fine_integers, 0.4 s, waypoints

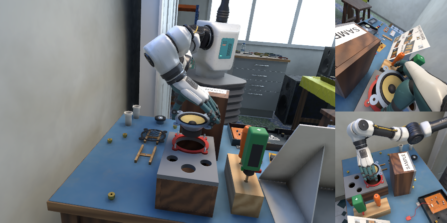R 535 -492 191, -11 10 -99, 65 76 0, 96, tips 9 -9 121, 21 120 115, 4 99 126, -12 100 122, -29 118 91. Base. Camera 1054 -869 456, -82 45 -36, 46 89 7
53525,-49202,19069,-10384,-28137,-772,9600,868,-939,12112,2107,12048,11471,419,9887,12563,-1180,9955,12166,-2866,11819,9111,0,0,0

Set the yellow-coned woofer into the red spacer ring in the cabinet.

53474,-49087,18371,-10153,-28286,-723,8936,661,193,12239,2095,12036,11495,376,9112,12599,-1097,9139,12287,-2823,11877,9126,0,0,5
